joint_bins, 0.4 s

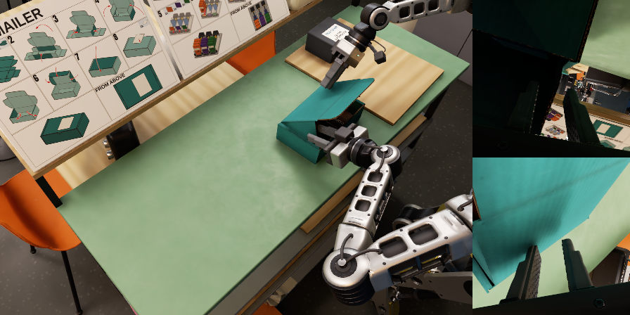R joints 98 30 -102 84 123 -46 45, 531 1 130, 13 66 -74, 2 74 67, 26. L joints 52 57 -76 139 -3 -73 85, 458 153 107, 92 -14 -38, 11 99 -9, 30. Torso joints 384. Base. Camera 183 797 925, 38 -44 -81, -76 -65 0

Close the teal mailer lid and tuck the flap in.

128 128 128 128 128 128 128 61 146 180 137 131 214 214 102 70 128 128 128 128
